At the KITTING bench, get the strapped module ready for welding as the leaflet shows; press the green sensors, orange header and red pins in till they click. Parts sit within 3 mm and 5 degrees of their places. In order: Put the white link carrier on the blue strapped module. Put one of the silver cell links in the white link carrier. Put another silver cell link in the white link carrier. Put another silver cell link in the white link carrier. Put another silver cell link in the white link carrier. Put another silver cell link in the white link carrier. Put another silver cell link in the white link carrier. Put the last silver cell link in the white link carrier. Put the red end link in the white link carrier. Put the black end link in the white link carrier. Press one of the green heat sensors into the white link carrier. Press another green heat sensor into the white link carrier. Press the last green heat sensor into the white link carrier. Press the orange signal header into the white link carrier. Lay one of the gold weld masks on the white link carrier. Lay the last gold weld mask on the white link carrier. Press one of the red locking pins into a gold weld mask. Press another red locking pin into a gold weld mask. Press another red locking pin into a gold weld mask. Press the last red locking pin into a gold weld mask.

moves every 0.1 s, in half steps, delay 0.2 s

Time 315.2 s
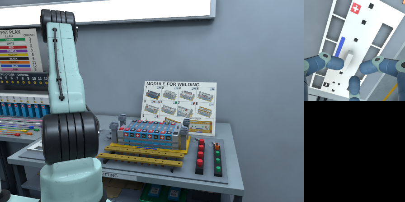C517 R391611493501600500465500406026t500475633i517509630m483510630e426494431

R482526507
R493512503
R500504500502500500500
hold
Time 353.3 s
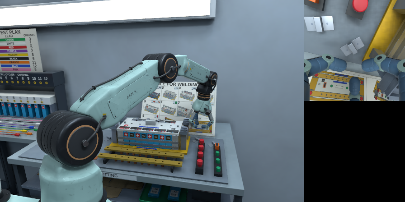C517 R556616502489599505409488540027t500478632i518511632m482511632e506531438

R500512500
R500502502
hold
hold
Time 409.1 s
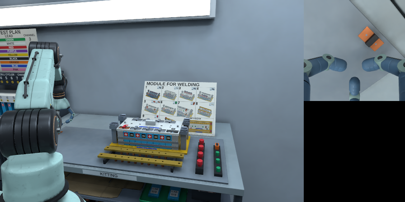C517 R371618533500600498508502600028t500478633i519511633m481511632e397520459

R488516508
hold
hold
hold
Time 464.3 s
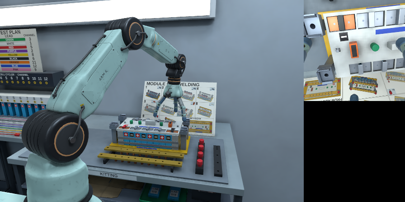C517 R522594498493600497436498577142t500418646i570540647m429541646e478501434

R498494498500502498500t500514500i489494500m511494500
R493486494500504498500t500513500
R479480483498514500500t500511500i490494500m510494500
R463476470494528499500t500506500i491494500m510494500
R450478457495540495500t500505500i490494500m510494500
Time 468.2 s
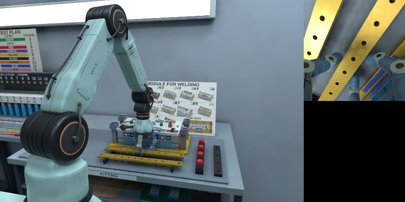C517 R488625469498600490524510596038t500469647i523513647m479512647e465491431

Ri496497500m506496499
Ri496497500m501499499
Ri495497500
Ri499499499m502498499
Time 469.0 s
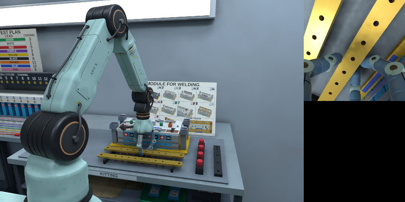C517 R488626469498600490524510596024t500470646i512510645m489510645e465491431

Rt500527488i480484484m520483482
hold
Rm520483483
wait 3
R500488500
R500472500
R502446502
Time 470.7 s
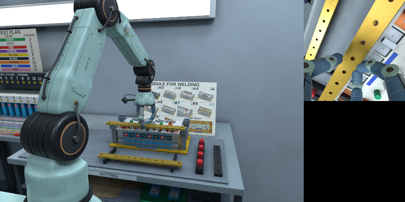C517 R491596481498599490524510596017t500471646i506508643m495508643e460483423

R522480590
R524492593498502500500
R523504588498502500500
R521516584498500500500t500526488i481483483m520482482
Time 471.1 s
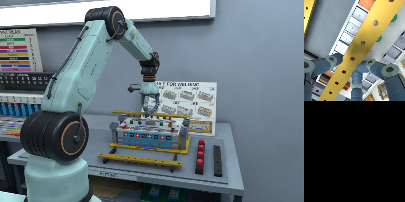C517 R496591499497599487524513596017t500471646i506508643m495508643e463492433

R518524571
R511526545500500500500
R505520517
R501510504
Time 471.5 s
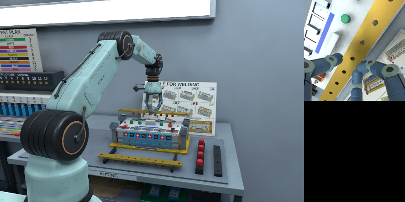C517 R500596516497599485525515596017t500471646i506508643m495508643e468510447

hold
hold
hold
R500496498
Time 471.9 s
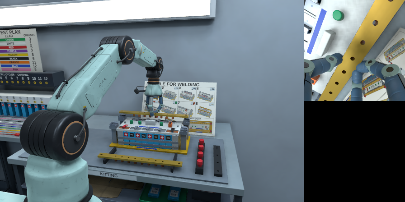C517 R500598517497599486525515596017t500471646i506508643m495508643e469514449

R500502498500500498500
R500506498503500496500
R500506498503502496500
R500504498
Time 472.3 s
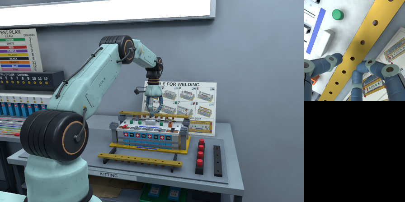C517 R501600517498599486525514596017t500471646i506508643m495508643e469514449

R500506498
R500508500
R500506500
R498506500
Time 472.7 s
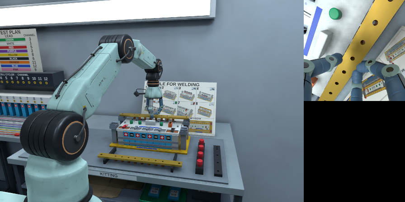C517 R501602517499599488526512596017t500471646i506508643m496508643e468513448

R498508498
R500506500
hold
R500498500
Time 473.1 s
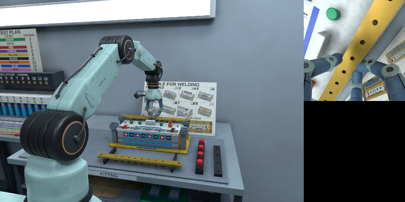C517 R501604517499599487526513596017t500470646i506508643m496508643e468514449

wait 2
R500502500t500514495i489491492m510490492
Rt500501500i499500500m501500500
Rt500498500i502501500m498501500
Rt500496500i503502500m497502500
Rt500494499i513506501m487505501
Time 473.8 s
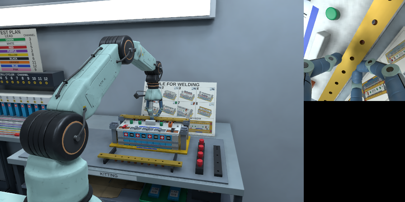C517 R501604517499599488526512596018t500469647i507508643m495508643e469514449

Rt500494500i517507503m480507503
Rt500499500i516505503m481506503
Rt500504500i509502502m489503502
R500492500t500507500
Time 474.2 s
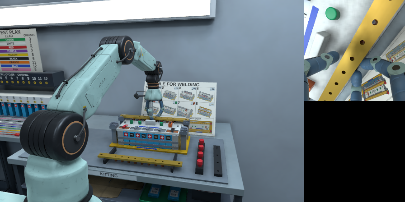C517 R501604517499599487526513596037t500463646i517513644m484513645e469514449

R500478500
R497460485t500501500i503501500m498501500
R490444459
R482450429502500500500
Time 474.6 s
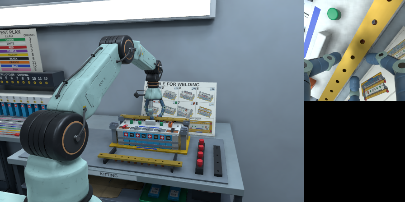C517 R501602517499599487526512596046t500468646i526515646m474516647e468513449

R475476403502498500500m499500500
R472502388
R471518386
R471530386500500502500
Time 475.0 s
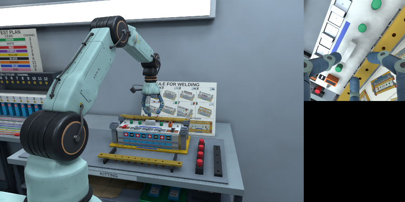C517 R497593503499599489525511596049t500467646i529516646m472517647e464496437

R472540388
R474548390500500502500
R472554396
R475560405500498500500
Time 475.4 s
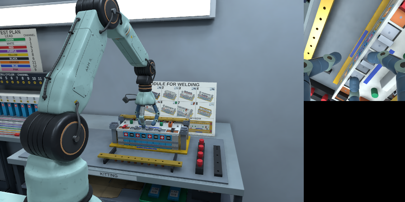C517 R491599478499599490525510596049t500467646i529516646m472516647e460484423

R479564416
R484558438500500502500
R490544467
R497528487500500500500
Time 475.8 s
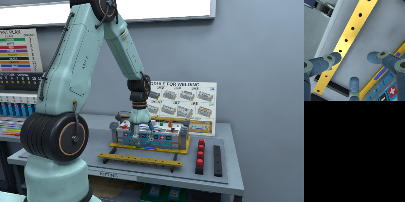C517 R485612457499600490524510597049t500467646i529516646m472516647e459480418

R498512498
R500502500
hold
hold
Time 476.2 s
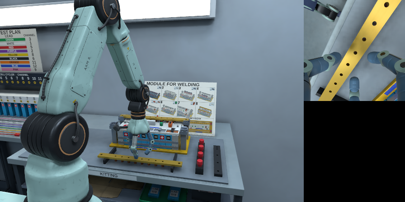C517 R484619453498600490525510596049t500467646i529516646m472516647e461482420

R500512502
R500524502
R502530500
R502526500
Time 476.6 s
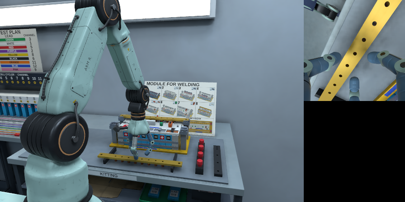C517 R484621453498600490524510596049t500467646i529516646m472516647e461483421

R500518500
hold
hold
Rt500505500i496498500m504498500
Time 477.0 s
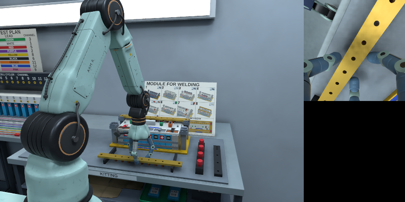C517 R484625453498600490524510596049t500467646i529516646m472516647e463486425

hold
Rm504498500
Rt500499500i497498501m504497500
R500500500i497498501m504497500
Ri496498500m504497500
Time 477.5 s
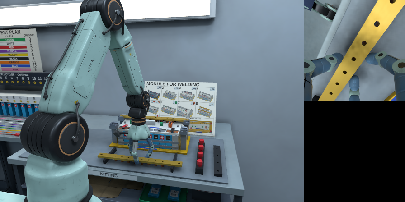C517 R484625453498600490524510596042t500470647i525514646m475515647e463486425

Ri495498500m504498500
Ri495497500m505498500
Ri495497500m505497500
Ri495497500m505497500
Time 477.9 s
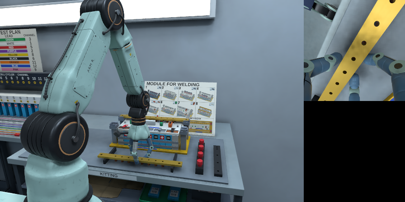C517 R484625453498600490524510596037t500469647i522512647m479512647e463486425

Ri494496500m501499500
Ri494496499m500499499
Rt500510497i488492493m512492493
Rt500520493i479486485m524485485
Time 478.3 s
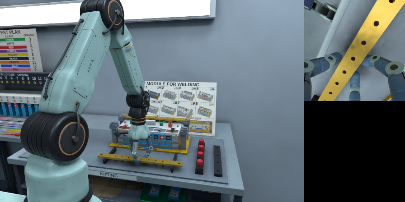C517 R484625453498600490524510596032t500469647i517511648m483511648e463486425

Rt500527488i472482477m530481478
Ri477483481m523483481
Rt500527487m520483483
Ri481484484m519484484
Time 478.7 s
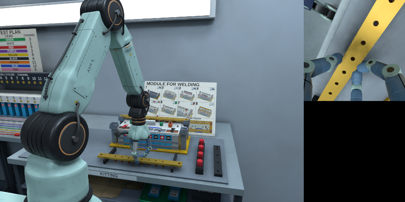C517 R484626453498600490524510596017t500471647i506508642m494508642e463486425

hold
R500496500
R500486500
R502472502
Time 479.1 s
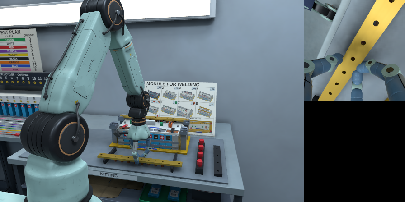C517 R484626453498600490524510596017t500471646i506509642m495509642e463486425

R503450513
R506428530
R513422548498500502500
R516428562496500501500
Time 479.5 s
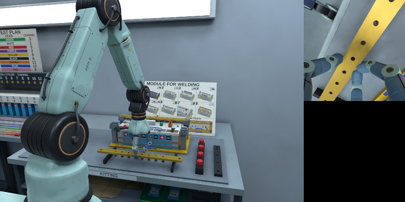C517 R484618455498600491524510596017t500471646i506509642m495509642e462483422

R520434573
R519440577496500501500
R520444582
R521452584498500500500
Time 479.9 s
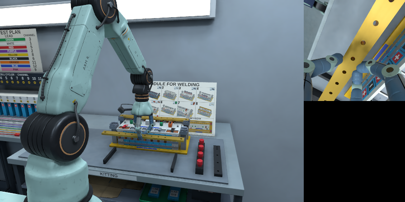C517 R488603469497599489524512596017t500471646i506509642m495509642e459481419

R520468580498500500500
R518484573498500502500
R511504547
R505516517t500526488i480483483m519482483
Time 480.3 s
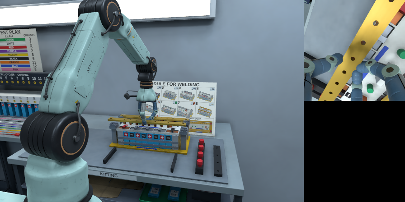C517 R492595486497599486524514596017t500471646i506509642m495509642e461486427

R502512502
hold
hold
hold
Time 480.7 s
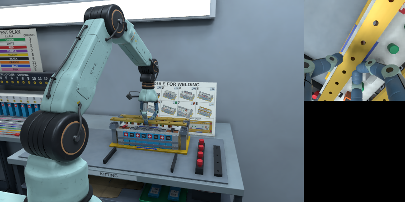C517 R494598490496599486524514596017t500471646i506508643m495508642e463491432

R498498498
R498502498500500498500
R500506500501500496500
R500506500
R500506500500500498500
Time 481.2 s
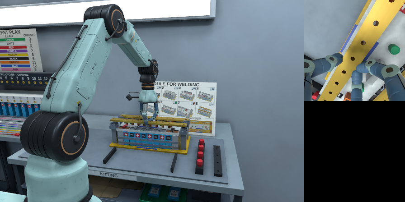C517 R494599490497599487524514596017t500471646i506508643m495508642e463491432

R500506500
R498508500
R498508500
R500506498
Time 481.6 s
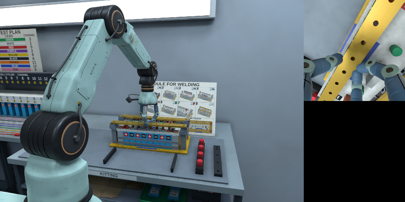C517 R494601490499599487525513596017t500471646i506508643m495508642e463492432

R500506498
R500504500
hold
hold
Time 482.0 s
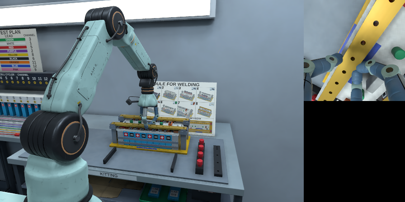C517 R494604490499599487525513596017t500471646i505508642m495508642e463492433

R500502500i481485484m520485484
Rt500520492i489490491m511490491
Rt500508497i506500500m494500500
Rt500499500i519507504m481507504
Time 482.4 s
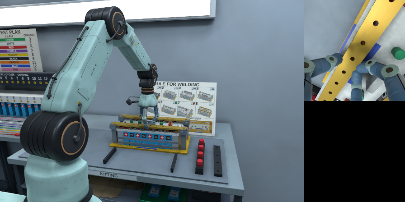C517 R494604490499599487525513596017t500471646i505508642m495508642e463493433

Rt500499500i522509504m479509504
Rt500499500i522508504m478508504
Ri510503502m490503502
Ri502500501m497500501
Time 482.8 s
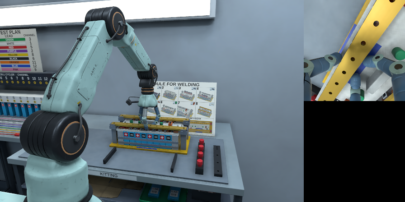C517 R494604490499599487525513596041t500469647i522515646m478515646e463493433

R500498500i499499500m502498500
R500486500t500501500i498498500
R506472499t500501500i495497500m505497500
R534458493502500500500t500501500m505497500
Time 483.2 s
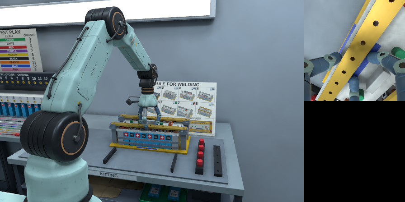C517 R494604490499599487525513596048t500468647i528516647m472516647e463493433

R566452487504500499500i498499500m502499500
R591458484506500499500t500508498i492495497m508495497
R606472481506500499500t500505500i498499500m502499500
R615484479506500499500t500501500i498499500m502499500
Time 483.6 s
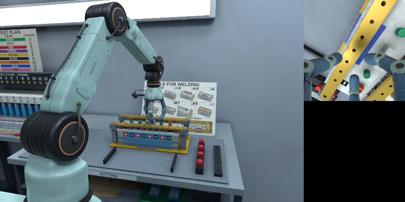C517 R503594489499599489525511596041t500469647i524514647m476514647e465490430

R617494479506500499500t500508497i488493495m511494495
R615508479506500499500t500501500i501501500m499501500
R612520480509500498500t500500501
R608538482509500498500i507504503m493504503
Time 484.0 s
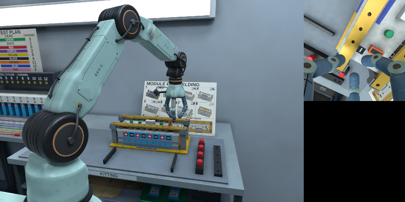C517 R528592484499600494525506597023t500477645i516509644m484509644e475493427

R597554483507500497500
R574572487
R551580490502500498500
R525564497
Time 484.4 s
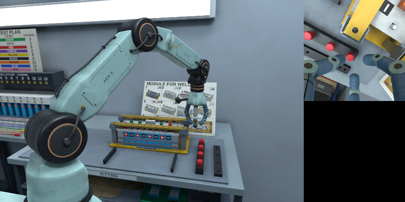C517 R551601480499600499525501597034t500475646i521512647m478513646e489502428

R508542500
R502520500
hold
hold
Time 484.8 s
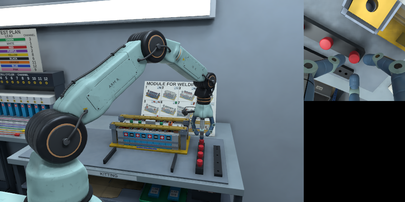C517 R556613479499600500525501597034t500475647i522513647m478513647e495511430

hold
R498512500
R498524500
R498530500
R500526500
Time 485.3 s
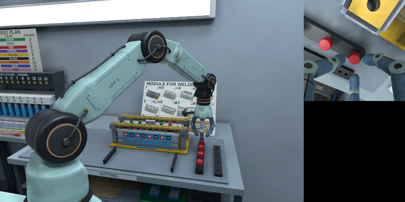C517 R556614479500600500525500597034t500475647i522513647m478513647e496512430

R500516500
hold
hold
R500500500t500505500i496497500m504497500
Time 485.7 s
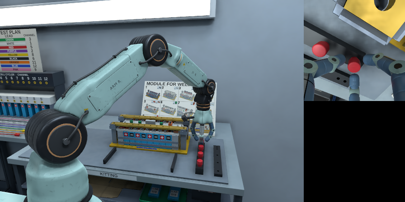C517 R556619479500600500525500597034t500475647i522513647m478513647e497514431

hold
Rt500505500i495497500m504497500
Rt500505500i495498500m505498500
Rt500505500i495498500m505498500
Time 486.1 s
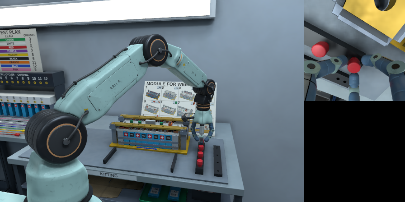C517 R556620479500600500525500597027t500479647i519510647m481511647e497514431

Rt500505500i495497500m505498500
Rt500501500i498498500m502499500
Rt500509495i488493493m512493493
Rt500518490i477487484m523486484
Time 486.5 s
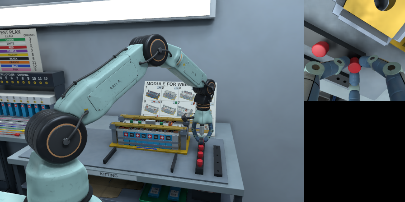C517 R556619479500600500525500597019t500483647i515509648m485509647e497514431

Rt500525485i469483476m530482476
Ri471483477m529483477
Rt500523486i471484478m529483478
hold
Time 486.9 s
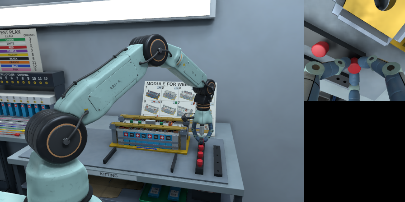C517 R556620479500600500525500597015t500485646i513507646m486508646e497514431

hold
R500484500
R498464500
R491432502
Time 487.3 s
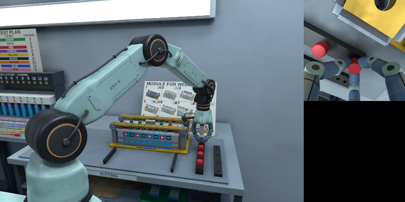C517 R556619479500600500525500597015t500485646i513508646m486508646e497514431

R480408510
R455402521
R430406532
R409420543
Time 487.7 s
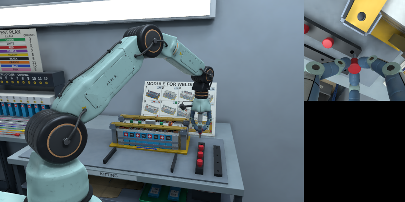C517 R552603480500600500525500597015t500485646i513508646m486508646e493507429

R398436548
R391452551500500500500
R387462552
R385472554
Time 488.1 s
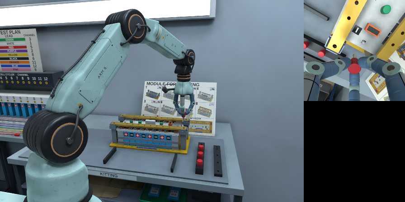C517 R532587490501600500525500597015t500485645i513508646m486508646e480496428

R385478554
R385486554
R384490556
R384496556
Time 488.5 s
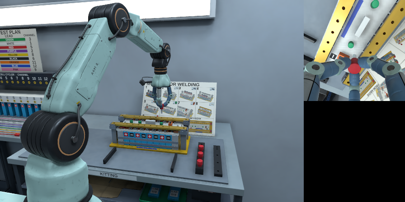C517 R507581502501600500525500597015t500485645i513508646m486508646e467491429

R382500555
R383508553
R387514554500500500500
R396526550
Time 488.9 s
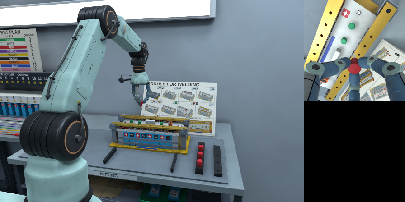C517 R481581514501600500525500597015t500485645i513508646m486508646e458491434

R411534543
R441538527
R473534513
R493518503
